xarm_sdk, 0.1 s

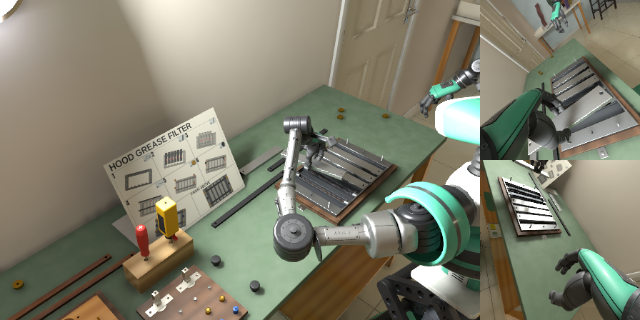R 469 -405 152, 0 0 -100, 63 78 0, 40, tips 14 20 124, 24 74 126, 7 75 125, -10 40 66, -21 40 59. L 478 178 157, 1 -3 -100, -37 93 -3, 32, tips 16 -23 124, 24 -70 125, 6 -70 125, -10 -43 56, -22 -42 51. Base. Camera -284 938 991, 66 -42 -62, -53 -85 1
right.set_servo_cartesian([469.0, -405.4, 151.9, -179.8, 0.1, 140.9])
right.set_gripper_position(355)
right.move_thumb(14.5, 19.5, 124.4)
right.move_index(23.7, 74.4, 125.8)
right.move_middle(6.7, 74.7, 125.0)
right.move_ring(-9.8, 40.0, 65.9)
right.move_little(-21.1, 39.6, 59.0)
left.set_servo_cartesian([477.5, 177.9, 157.2, -178.3, 0.0, -158.1])
left.set_gripper_position(283)
left.move_thumb(15.8, -23.1, 124.3)
left.move_index(23.8, -70.1, 125.1)
left.move_middle(5.6, -69.9, 125.2)
left.move_ring(-10.4, -43.0, 55.9)
left.move_little(-22.2, -42.2, 50.6)
base.move(0.0, 0.0, 0.0)

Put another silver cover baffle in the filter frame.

right.set_servo_cartesian([469.1, -405.5, 151.9, -179.8, 0.1, 140.9])
right.move_thumb(14.6, 20.0, 124.4)
right.move_index(23.6, 74.1, 125.8)
right.move_middle(6.7, 74.8, 124.9)
right.move_ring(-9.8, 40.0, 65.6)
right.move_little(-21.8, 39.6, 58.5)
left.set_servo_cartesian([479.4, 125.0, 120.9, -177.5, 0.6, -162.1])
left.set_gripper_position(150)
left.move_thumb(16.8, -32.9, 122.4)
left.move_index(22.8, -65.6, 124.3)
left.move_middle(6.2, -65.7, 123.4)
left.move_ring(-10.5, -43.3, 55.8)
left.move_little(-21.7, -41.7, 50.9)
